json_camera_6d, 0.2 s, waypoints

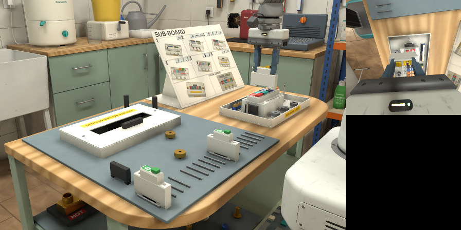R 287 -144 1013, 1 94 33, -74 -21 64, 44. Base. Camera 373, -1 -94 -34
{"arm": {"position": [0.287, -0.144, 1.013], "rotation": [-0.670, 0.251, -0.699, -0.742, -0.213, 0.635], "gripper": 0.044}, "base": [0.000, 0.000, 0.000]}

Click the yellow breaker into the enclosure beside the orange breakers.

{"arm": {"position": [0.337, -0.175, 1.097], "rotation": [-0.658, 0.258, -0.708, -0.753, -0.215, 0.622], "gripper": 0.034}, "base": [-0.001, 0.000, 0.001]}
